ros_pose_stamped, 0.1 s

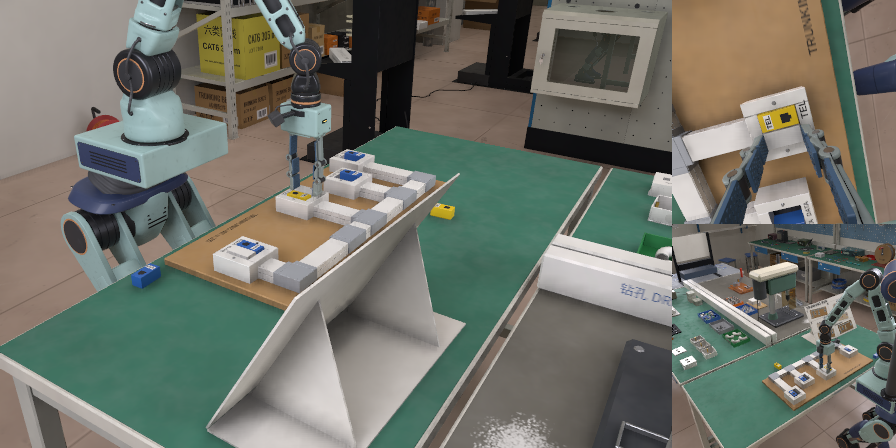R 351 134 74, 0 0 -100, -100 0 0, 48. Base. Camera 1078 -928 613, -46 76 -45, 85 53 2
pose: {position: {x: 0.3511, y: 0.1341, z: 0.0737}, orientation: {x: 0.706, y: -0.708, z: -0.001, w: 0.000}}
gripper: {position: 0.0476}
base: {forward: 0.0000, left: 0.0000, turn_left: 0.000}

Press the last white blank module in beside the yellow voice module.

pose: {position: {x: 0.3512, y: 0.1342, z: 0.0757}, orientation: {x: 0.707, y: -0.708, z: -0.001, w: 0.000}}
gripper: {position: 0.0368}
base: {forward: -0.0001, left: -0.0001, turn_left: 0.000}
